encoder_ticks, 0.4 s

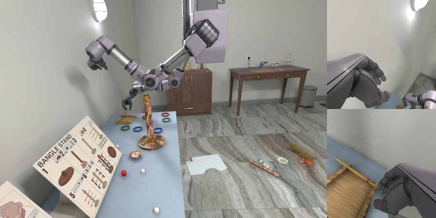R joints 20 3 67 -6 -51 14, 597 -318 842, 0 0 -100, 98 -20 0, 19, tips 15 30 124, 22 64 125, 5 64 125, -11 40 66, -27 38 59. L joints 48 -11 89 44 -94 10, 625 -6 1243, -20 -67 -71, -86 47 -20, 23, tips 15 -28 124, 22 -66 125, 5 -66 125, -11 -40 66, -27 -38 60. Torso joints 564. Base. Camera 202 1121 1380, 6 -93 -36, -100 -3 -7
2274,2081,2813,1984,1469,2204,19,15,30,124,22,64,125,5,64,125,-11,40,66,-27,38,59,2589,1918,3062,2548,973,2159,23,15,-28,124,22,-66,125,5,-66,125,-11,-40,66,-27,-38,60,564,0,0,2048

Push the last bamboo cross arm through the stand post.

2271,2079,2815,1983,1468,2204,20,15,30,124,22,64,125,5,63,125,-11,40,66,-27,38,59,2587,1919,3065,2548,971,2160,23,15,-28,124,22,-66,125,5,-66,125,-11,-40,66,-27,-38,60,564,49,-29,2048
